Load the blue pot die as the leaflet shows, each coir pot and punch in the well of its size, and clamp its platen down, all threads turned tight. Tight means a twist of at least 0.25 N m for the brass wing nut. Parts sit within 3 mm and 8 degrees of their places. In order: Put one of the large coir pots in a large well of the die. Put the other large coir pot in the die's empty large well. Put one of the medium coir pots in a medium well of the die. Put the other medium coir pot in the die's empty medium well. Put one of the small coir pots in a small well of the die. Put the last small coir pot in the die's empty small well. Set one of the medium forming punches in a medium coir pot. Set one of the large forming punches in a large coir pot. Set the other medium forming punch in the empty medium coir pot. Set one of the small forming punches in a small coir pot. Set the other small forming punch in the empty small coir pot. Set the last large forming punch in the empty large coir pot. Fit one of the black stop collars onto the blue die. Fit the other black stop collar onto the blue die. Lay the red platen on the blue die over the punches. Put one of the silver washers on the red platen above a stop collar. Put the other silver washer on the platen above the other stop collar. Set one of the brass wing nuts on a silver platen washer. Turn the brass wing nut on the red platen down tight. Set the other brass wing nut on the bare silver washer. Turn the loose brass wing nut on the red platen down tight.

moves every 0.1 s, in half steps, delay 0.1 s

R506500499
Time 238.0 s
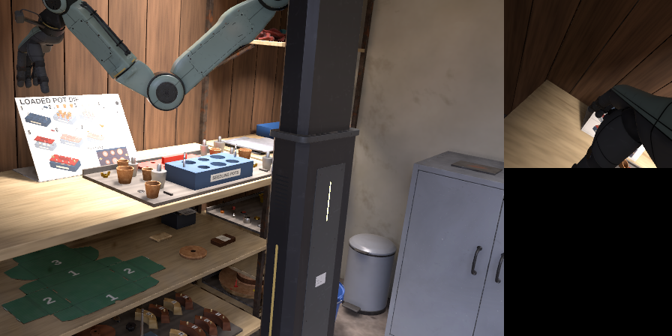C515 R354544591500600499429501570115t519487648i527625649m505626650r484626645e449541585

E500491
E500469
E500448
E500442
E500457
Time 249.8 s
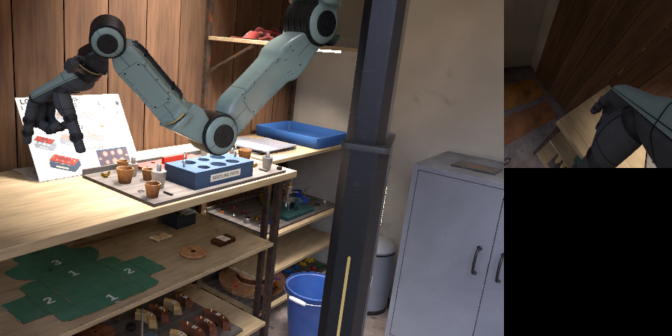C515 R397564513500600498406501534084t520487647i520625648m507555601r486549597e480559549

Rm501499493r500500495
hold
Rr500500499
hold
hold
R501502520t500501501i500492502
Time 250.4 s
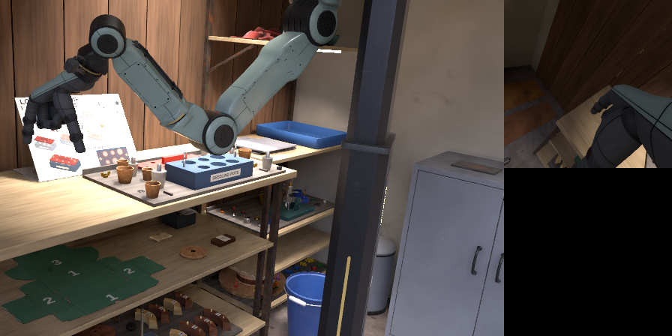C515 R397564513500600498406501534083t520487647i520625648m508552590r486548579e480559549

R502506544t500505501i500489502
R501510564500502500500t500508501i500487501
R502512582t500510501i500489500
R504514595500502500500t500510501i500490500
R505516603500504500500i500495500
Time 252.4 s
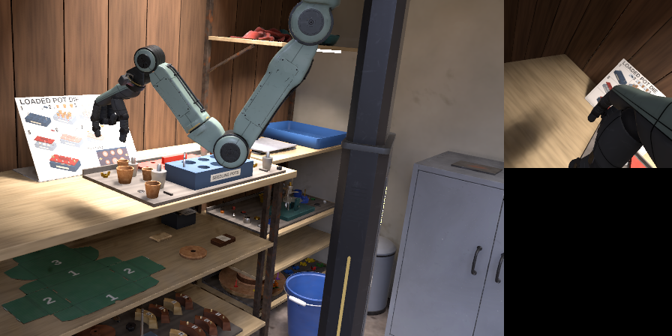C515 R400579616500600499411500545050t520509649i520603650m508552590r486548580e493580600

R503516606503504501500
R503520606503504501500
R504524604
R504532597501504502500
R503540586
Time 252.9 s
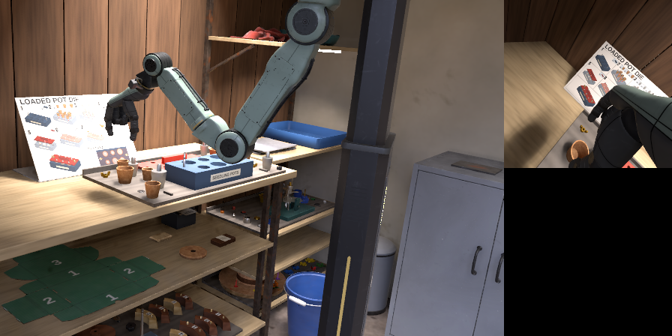C515 R402585646501600500412501548050t520509649i520603650m508552590r486548580e494579612

R501552555
R501560524503502501500
R500556504
R500544496
R500524496
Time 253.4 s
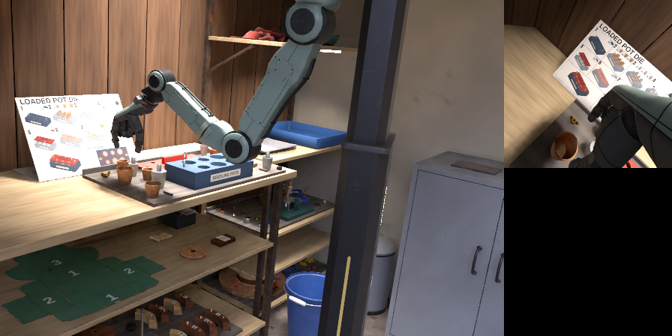C515 R402598660500600499413501550050t520509649i520603650m508552590r486548580e499581615

hold
R500498500500502500500
hold
hold
R496518497t500502500i500498500
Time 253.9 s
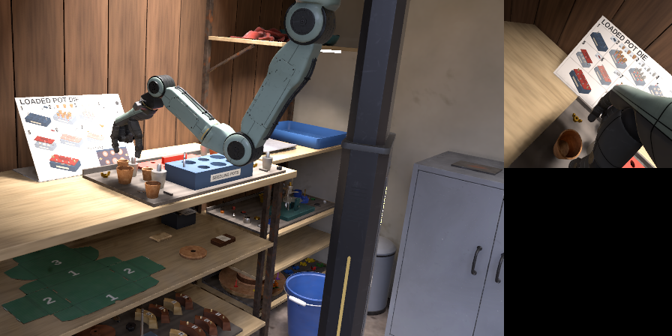C515 R402602660500600500414500551050t520509649i520603650m508552590r486548580e500582614

R493538495t500504500i500497500m500500499r500500499
R495550494t500512500i501489500m500500497r500500497
R496552497t500502500i500498500m500501500r500500499
R499544498i500502500m500500501r500500501
R500530500
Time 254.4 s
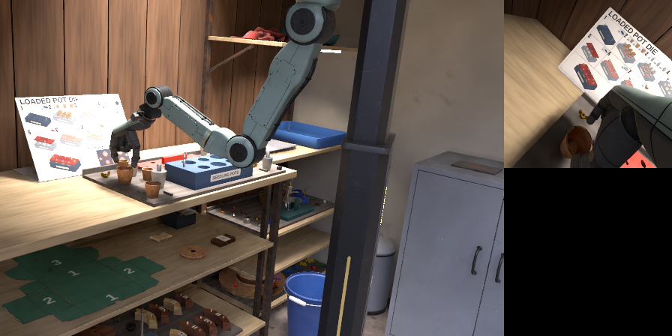C515 R401612659500600500414500551038t520517649i520596650m508552588r486548578e502583612

R500516500
hold
hold
hold
Rt500504500i500497500
Rt500507500i500493500
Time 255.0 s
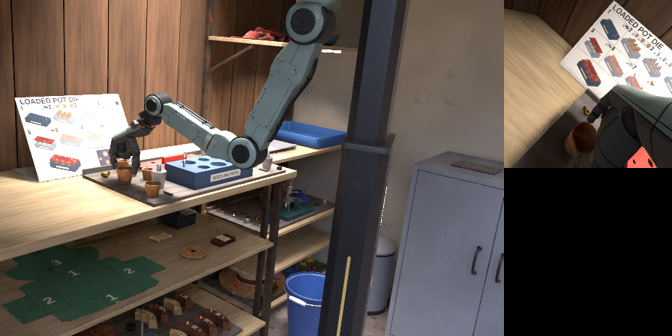C515 R401616659500600500414500551044t520513649i520600650m508552590r486548580e504583612

Rt500510500i500490500
Rt500501500i500499500
Rt500502500i500498500m500500498r500500498
Rm500500497r500500497
R500490500m500500497
R500474500t500503500i500498500m500500497r500501498
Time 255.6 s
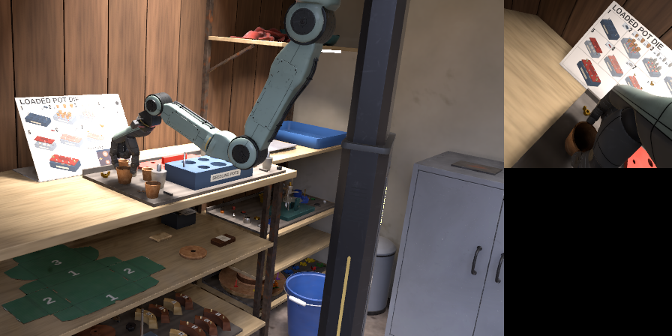C515 R401616659500600500414500551034t520520649i520593650m508552588r486548578e504583612

R503456501
R508438503i500497500r500500499
R522426509
R541422515t500503500
R561428523
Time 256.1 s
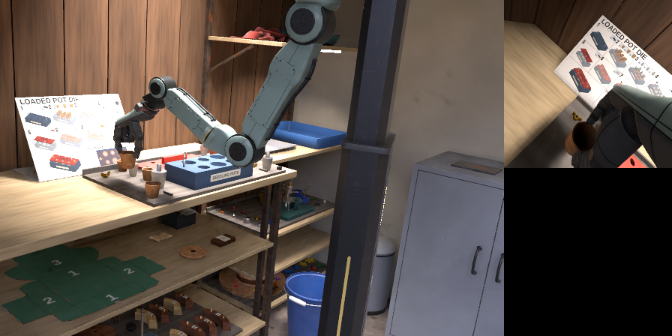C515 R405600660500600500414499551033t520520649i520592650m508552585r486549576e502582613

R577442528499502498500
R590458530
R596470534499502498500
R598482538
R600492537499502498500
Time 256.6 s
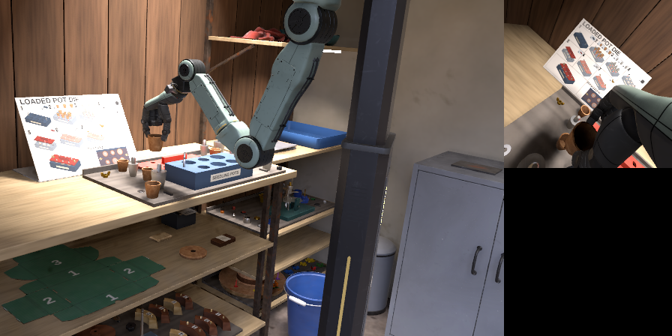C515 R428587668499600500415499552032t520521649i520592650m508552585r486549576e509584616

R600498537
R600500537
R600504537501502497500t500503499i500496499
R600508537
R597514536499502498500
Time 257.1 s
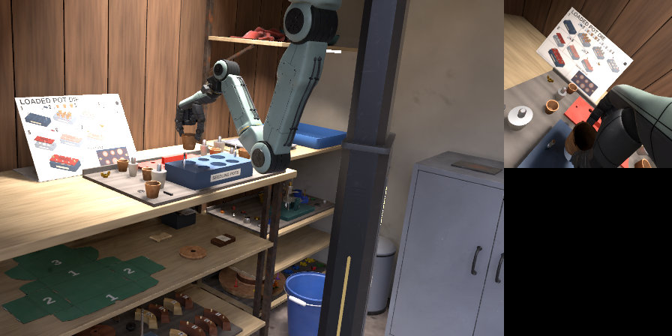C515 R455587678499600500416499554031t520521649i519591650m508552585r486549576e521587616

R592518534
R580524529
R565532521501502497500
R544536516
R522538509
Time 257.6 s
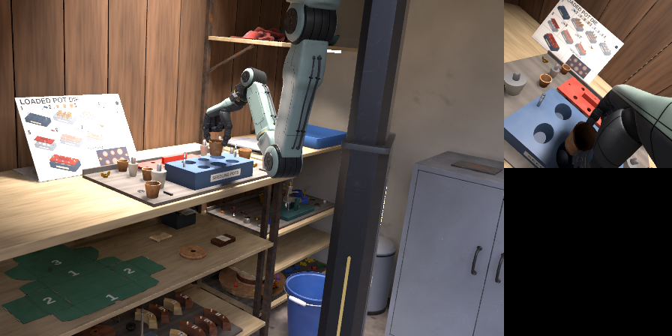C515 R477593686500600500416500555031t520522648i519590650m508552585r486549576e531589612

R508528503
R502514499
hold
hold
hold
R500512500
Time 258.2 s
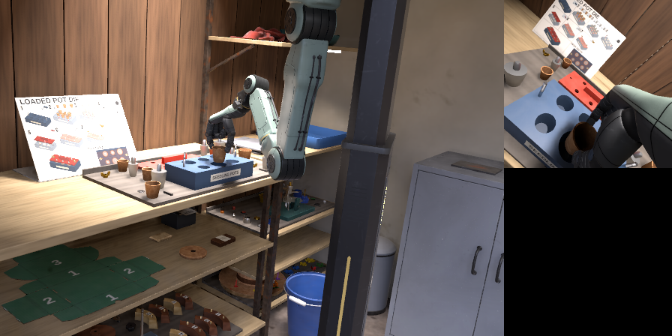C515 R479598687500600500416500555031t520522648i519590650m508552585r486549576e533590608

R500528500
R500538500
R500540500
R500536500
R500526500
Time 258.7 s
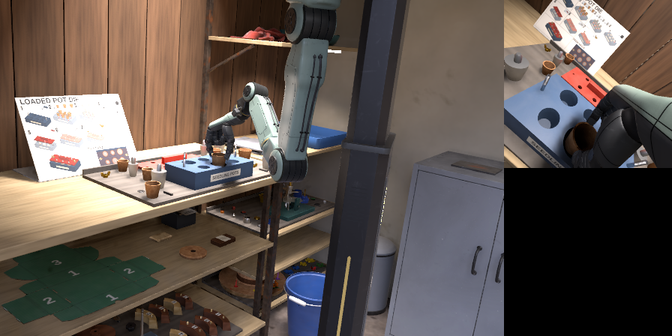C515 R479605687500600500416500555031t520522648i519590650m508552585r486549576e534590605

R501514497
hold
hold
hold
Rt499502500i500499500
Rt500501500
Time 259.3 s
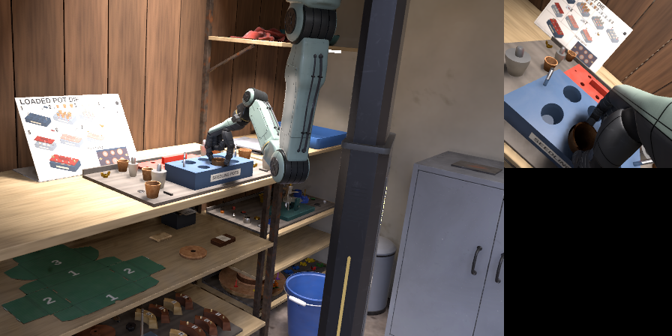C515 R479609687500600500416500555030t520522648i519590650m508552585r486549576e535590603

Rt500499500i500501500
hold
Rt500499500i500501500
Rt500498500i500501500
Rt500496500i500503500
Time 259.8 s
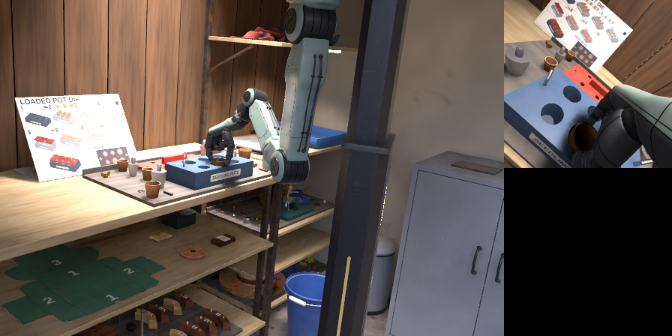C515 R479609687500600500416500555032t519521648i519592650m508552585r486549576e535590603

Rt500493500i500507500m500500501r500500501
Rt500491500i500510500m500500503r500500503
Rt500492500m500500504
Rr500500502
Rr500500501
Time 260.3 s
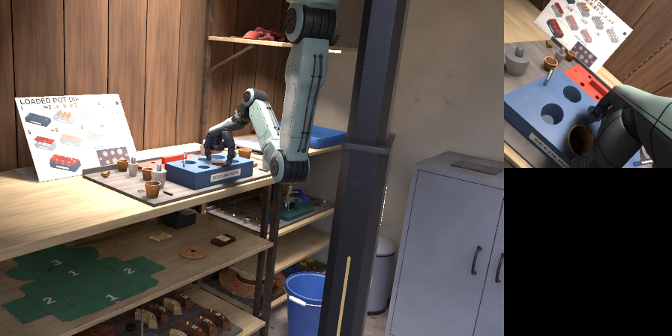C515 R479609687500600500416500555045t519512648i519601650m508552587r486549578e535590603

Rm500500501r500500501
hold
R500496500
R501482502
R502464508500502500500
R507454528500504500500
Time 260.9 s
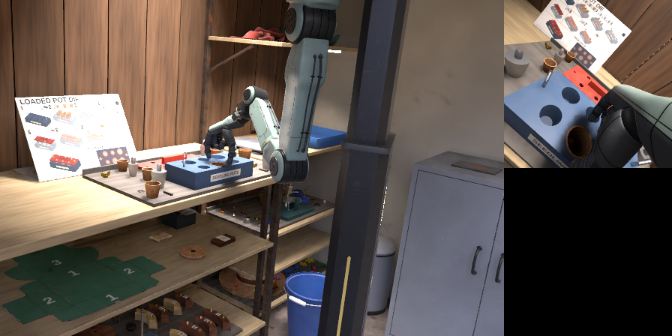C515 R479608687500600500416500555050t519509648i519603650m508552589r486549579e535590603

R514454549500506500500
R521462572498510501500
R527472587498512501500
R529480595500512500500
R530488597502512499500
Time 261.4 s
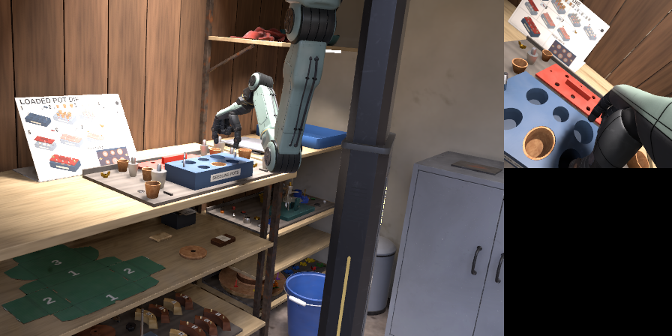C515 R485596706499600500421500562050t519509648i519603650m508552590r486549579e531587620

R530492597502512499500
R530496597502514499500
R530498597502514499500
R530502597502514499500
R530504599502514499500
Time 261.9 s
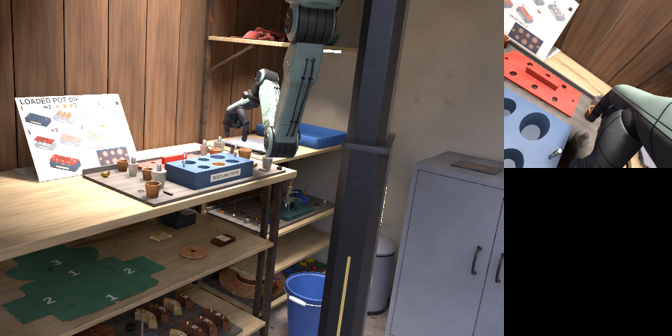C515 R493595733500600499430501571050t519509648i519603650m508552590r486549579e530580639

R528506598502514499500
R527510592504512500500
R525514584504510500500
R520520570502508499500
R516526557502506499500
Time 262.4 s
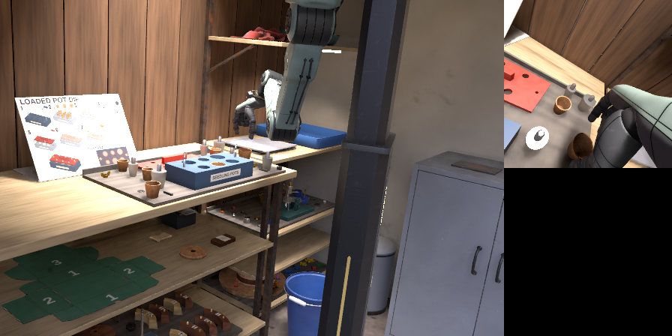C515 R501598758500600499438501578050t519509648i519603650m508552590r486549579e532570656

R510532533504504500500
R504532512
R498520501502502499500
R497506499
hold
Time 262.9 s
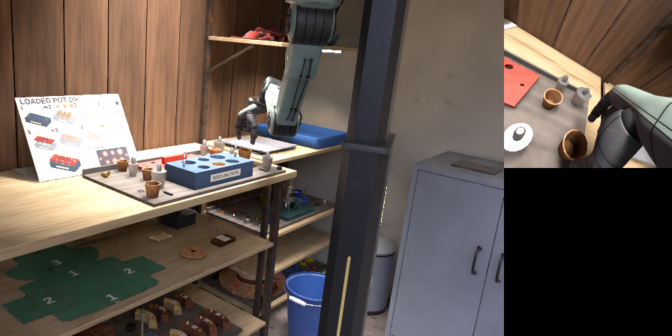C515 R503604765500600499440500580050t519509648i519603650m508552590r486549579e532567661

hold
R501516502t500503500i500498500
R502532504t500504500i500496500m500500499r500500499
R502540504t500502500i500498500m500501500r500499500
R501540502t500501500m500500501r500500501
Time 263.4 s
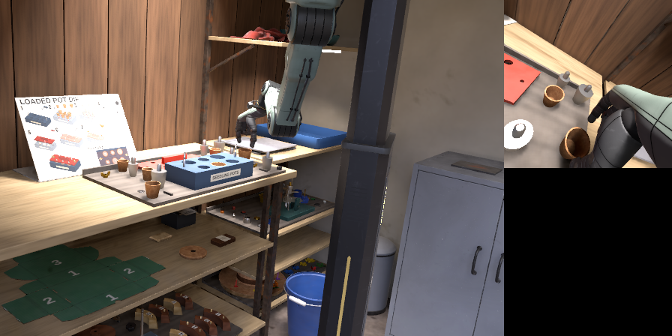C515 R503609766500600500440500580046t519512648i519600650m508552589r486549579e532567660

R500534500m500500501r500500501
R500526500
R500514500
hold
hold
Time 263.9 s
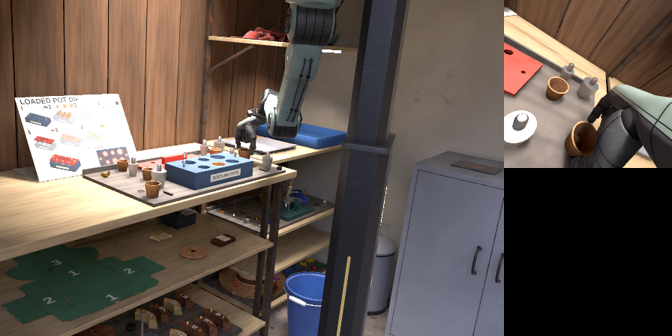C515 R503616766500600500440500580046t519512648i519600650m508553590r486549580e533567660

R499498498
hold
Rt500504500i500496500
Rt500508500i500492500
Rt500510500i500490500
Rt500504500i500495500
Rt500499500i500500501
Rt500501500i500498500m500500498r500500498
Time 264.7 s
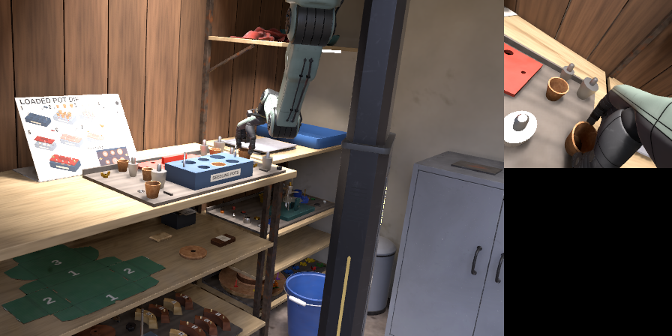C515 R503616766500600500440500580035t519519649i519592650m508553590r486549580e533568659

R500490500m500500497r500500497
R500476500t500503500i500497500m500500496r500500497
R498458496r500500498
R496442493i501497500
R491430482t501503500m500500499r500500499
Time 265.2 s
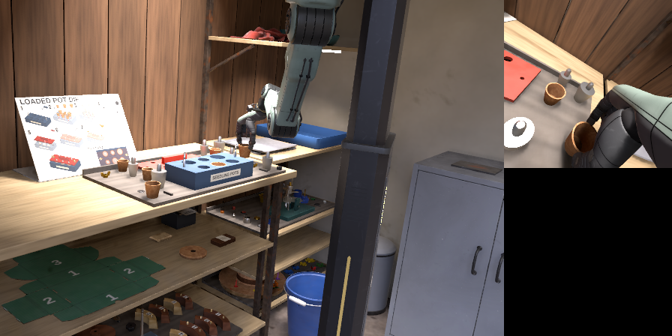C515 R503609765500600500440500580034t519519649i519592650m508553586r486549576e533567660

R482422464
R471430443
R463444427500502500500
R459464415
R454480409
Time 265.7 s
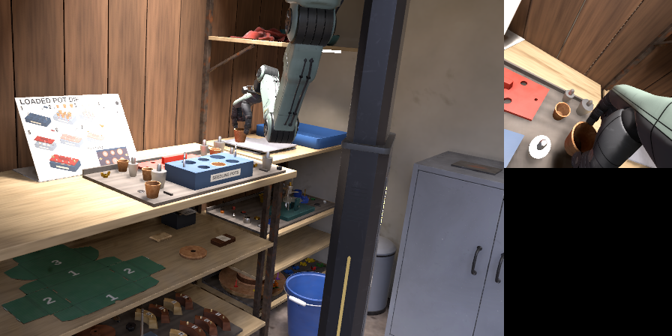C515 R497592754500600501441499581033t520520649i520591650m508553585r486549576e530571654

R453494407
R453502407
R454506411
R456510415498502501500
R462518425
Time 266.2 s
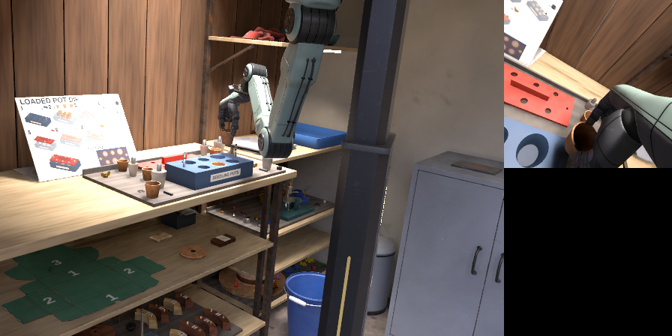C515 R484590727500600501442499581033t520520649i520591650m508553585r486549576e526580638

R468524438
R478530457
R488534477
R495526491
R498512496498500501500
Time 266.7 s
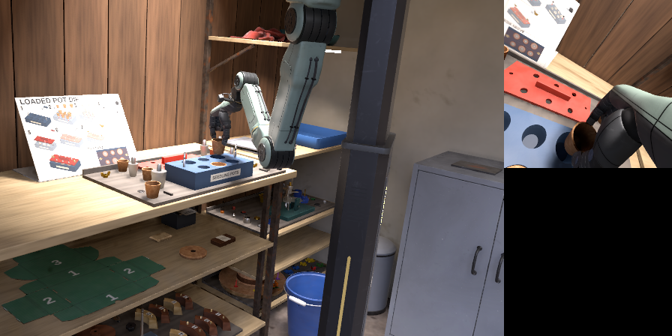C515 R477597714500600501442499582033t520520649i520591650m508553585r486549576e526585625

hold
R500500500
hold
R500506500
R498520501
R498534501
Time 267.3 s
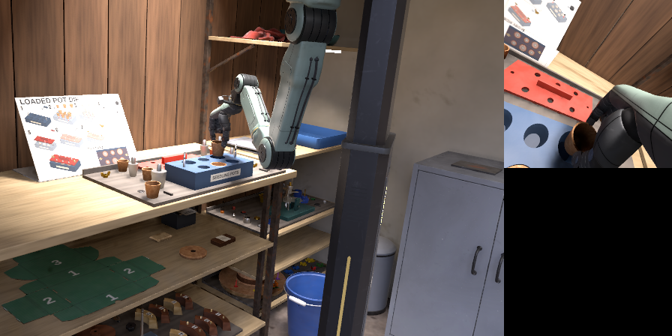C515 R477599714500600500442500582032t520520649i520591650m508553585r486549576e526586624

R500540500
R500538500
R500532500
R500520500
hold
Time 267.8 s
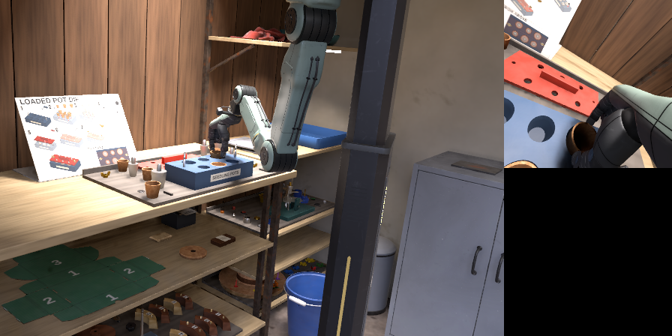C515 R477609714500600500442500582032t520520649i520591650m508553585r486549576e528587620

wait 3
Rt500499500i500501500
hold
Rt500499500i500501500
Rt500499500i500501500
Rt500498500i500502500
Rt500495500i500505500
Rt500492500i500508500m500500502r500500502
Rt500494500i500507500m500500503r500500503
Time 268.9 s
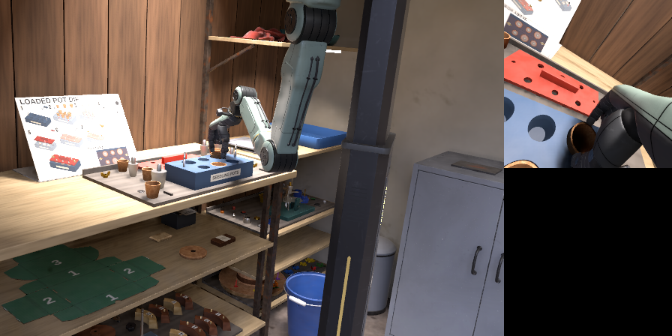C515 R477609714500600500442500582037t520517649i520594650m508553585r486549576e528587620

Rm500500504r500500503
Rr500500502
hold
R498490496
R497472495
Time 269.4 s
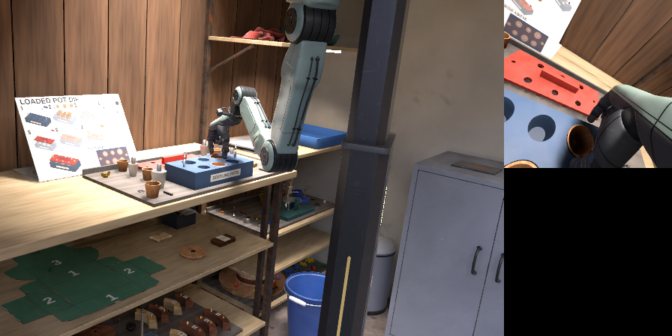C515 R477609714500600500442500582047t520511649i520601650m508552589r486548579e528587620

R490458480
R478456457
R468464433
R457472416
R453482407499500498500
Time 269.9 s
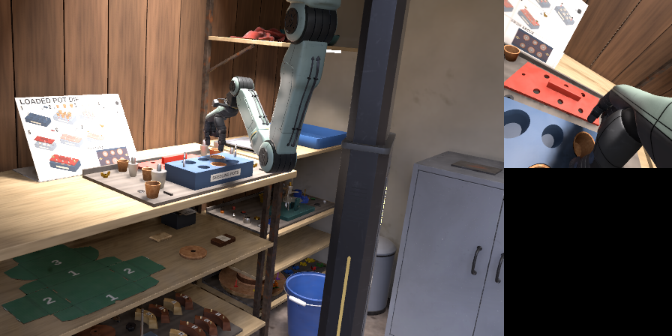C515 R472600706500600501443499582047t520511649i520601650m508553589r486548579e527587618

R452488406
R451494404
R451496404498502501500
R452498406
R451500404
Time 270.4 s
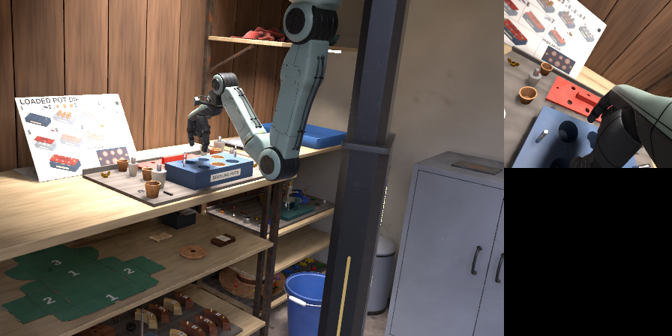C515 R460597682500600501443500582047t520511649i520601650m508553589r486548579e528590606

R451502404
R452504406
R450502407498500501500
R452504406
R453508407
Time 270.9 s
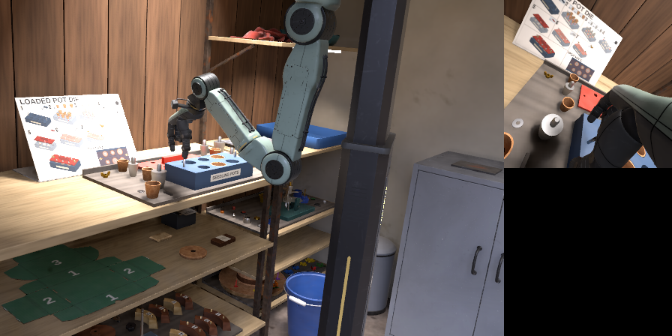C515 R445597653500600501444499583047t520511649i520601650m508553589r486548579e529590599

R454512411
R459516420
R465522435498500501500
R475528455
R488534477
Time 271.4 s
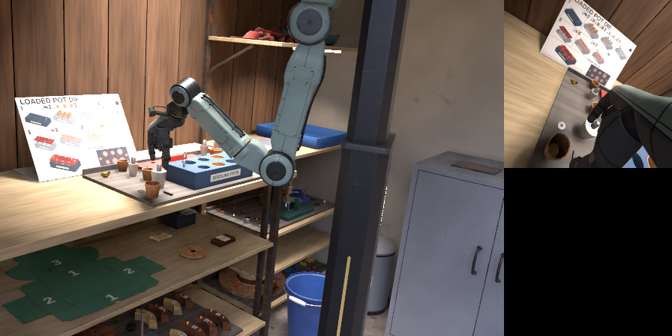C515 R434600631500600501444499583047t520511649i520601650m508553589r486548579e526590597

R496528493
R499512498
hold
hold
R497516499t500504500i500497500
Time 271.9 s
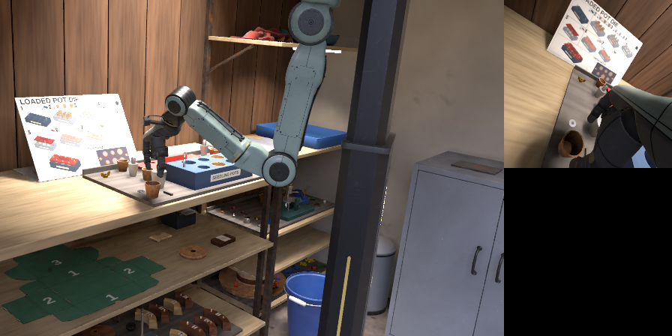C515 R432606626500600500444500583047t520511649i520601650m508553589r486548579e527590596

R497532499t500505500i500496500
R497538499t500501500i499500500
R500540500t500503500i500498500m500500499r500500499
R500534500t500501500i500499500m500500501r500500501
R500524500t500502500i500498500m499500500r501500500
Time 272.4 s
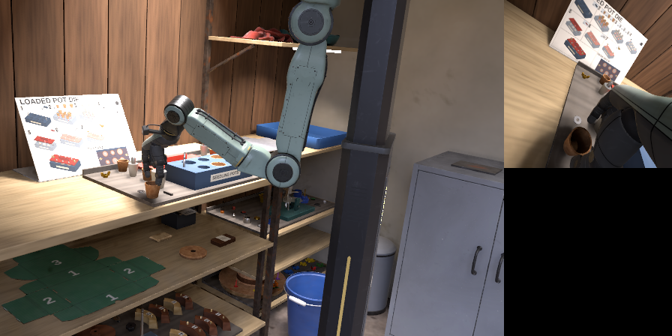C515 R431614626500600500444500583042t520514649i519599650m508553589r486548579e531590596

R500514500t500502500i500498500m500500498r500500498
Rt500501500i500499500m501500500r499500500
Rm500500501r500500501
Rt500499500
Rt500501500i500498500
Rt500505500i500495500
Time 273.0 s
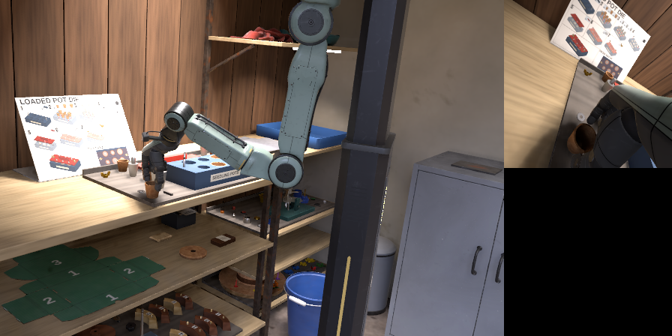C515 R431618626500600500444500583039t520516649i520596650m508553589r487548580e532590596

Rt500508500i500492500
Rt500510500i500490500
Rt500504500i500494500
Rt500499500i500498500
R500496500t500500499i500497499m500500498r500500498
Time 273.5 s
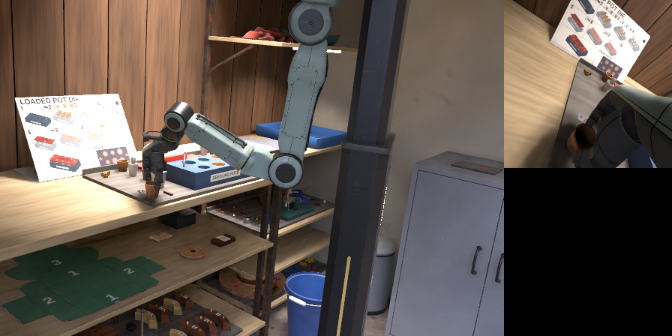C515 R431617626500600500444500583029t520523649i520589651m508552589r487549580e532590596

R500482500t500503499i500495499m500500497r500500497
R500464500t500504499m500500497r500500497
R501446502t500504500i500497500m500500498
R502430508m500500498r500500499
R506414520
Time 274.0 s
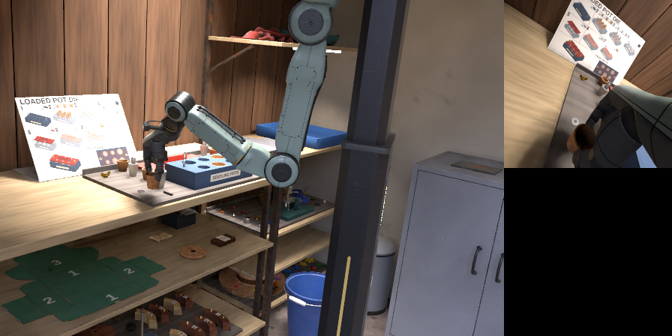C515 R431608627499600500444499583028t520523649i520587650m508552586r487549576e529590596

R512408532
R519414551
R524428569499498498500
R528446582
R532464594
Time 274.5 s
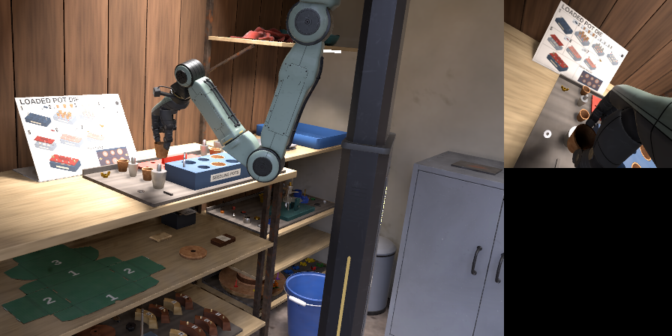C515 R436586640499600500443500582027t520524649i520587650m508552585r487549576e517588600

R537482598
R537494598502498499500
R537506598
R537516598
R533528591
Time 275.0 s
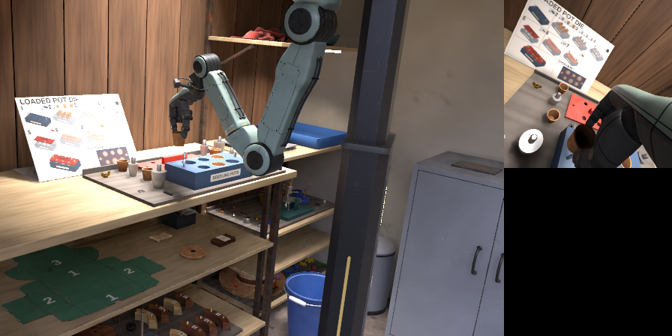C515 R445583665500600499442501582027t520524649i520587650m508552585r487549576e516587610

R528540580
R520550557
R513554534
R506550515
R500542504
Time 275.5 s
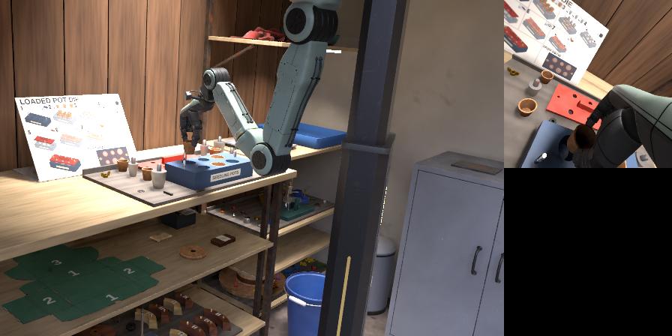C515 R452594684500600499442501582027t520524649i520587650m508552585r487549576e521588613

R500524500503498501500
hold
R499500498500500500500
hold
R500502500
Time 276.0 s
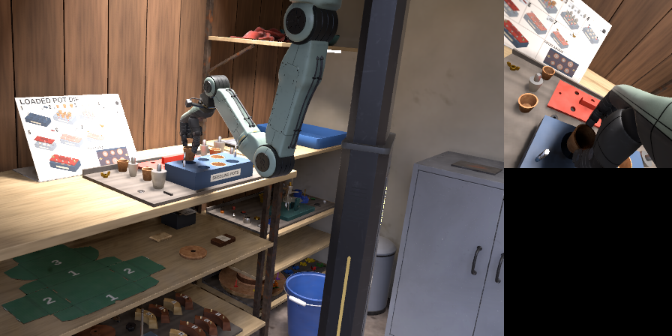C515 R453600685500600500442500581027t520524649i520587650m508552585r487549576e524588610

R498512501
R498524501
R498532501t499503499i500496499r500501499
R500536500
R502532499
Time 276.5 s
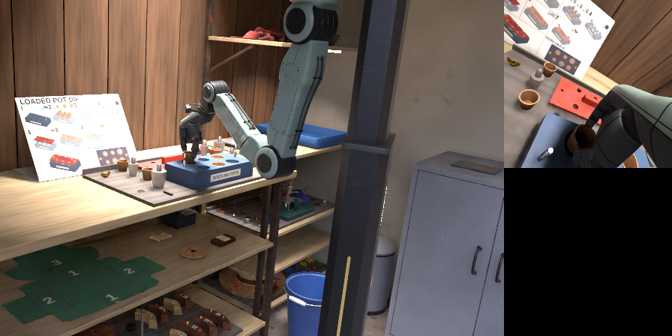C515 R452604685500600500442500581026t520524649i520587650m508552585r487549576e525589609

R500524500
hold
R499502498
hold
hold
Rt500502500i500498500
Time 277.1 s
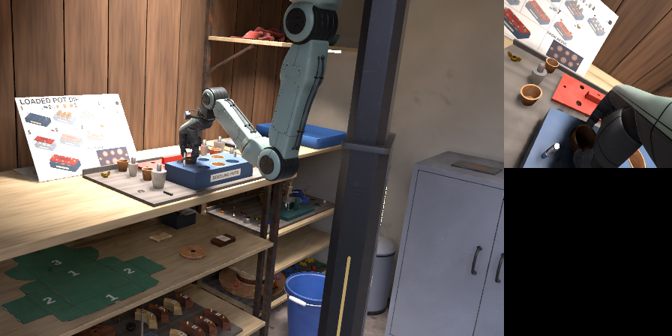C515 R452609685500600500442500581026t519524648i519586650m508552585r487550575e527589607

Rt500501500i500499500
Rt500499500i500501500
hold
Rt500499500i500501500
Rt500499500i500501500
Rt500497500i500503500
Rt500492500i500508500m500500502r500500501
Rt501490500i500511500m500500503r500499503
Rt501494500i500508500m500500503r500499504
Ri500503500m500500503
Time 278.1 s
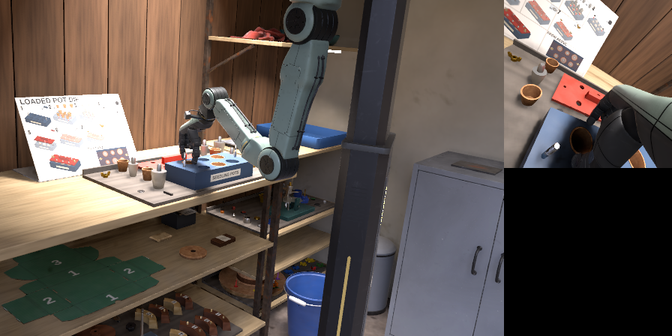C515 R452609685500600500442500581037t519517648i520594650m508552586r487549576e527589607

hold
R500498500
R502482504
R503464510500502500500
R507456530500506500500
